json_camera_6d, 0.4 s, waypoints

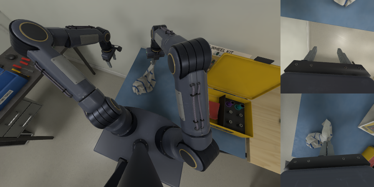R 95 -220 712, 0 39 92, 99 -13 5, 3. L -213 -240 765, 0 39 92, -30 88 -37, 70. Base. Head 21 67. Camera 786, 0 -39 -92
{"right": {"position": [0.095, -0.220, 0.712], "rotation": [-0.142, -0.912, 0.384, 0.990, -0.131, 0.053], "gripper": 0.003}, "left": {"position": [-0.213, -0.240, 0.765], "rotation": [0.955, 0.272, -0.117, -0.296, 0.880, -0.371], "gripper": 0.070}, "base": [0.000, 0.000, 0.000], "head": [0.359, 1.168]}

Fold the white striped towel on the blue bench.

{"right": {"position": [0.139, -0.190, 0.722], "rotation": [-0.598, -0.736, 0.317, 0.802, -0.548, 0.237], "gripper": 0.004}, "left": {"position": [-0.114, -0.239, 0.793], "rotation": [0.997, 0.075, -0.033, -0.082, 0.917, -0.390], "gripper": 0.069}, "base": [0.000, 0.000, 0.000], "head": [0.359, 1.167]}
